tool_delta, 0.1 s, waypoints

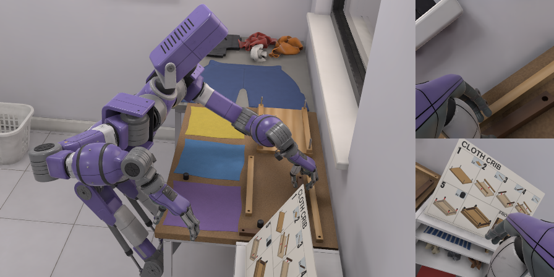R -53 1006 1136, 0 100 0, 94 0 -33, 96, tips 15 -12 123, 21 106 124, 4 106 125, -13 107 122. L 377 1157 1542, -1 100 0, -100 -1 8, 28, tips 15 -25 124, 23 -68 126, 6 -68 125, -10 -40 66. Base. Camera 1209, 2 53 85, 100 -3 0

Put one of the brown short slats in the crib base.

R500500500500500500500 L502500502500501500501t500500500i500500500m500499500r500500500 B500500500
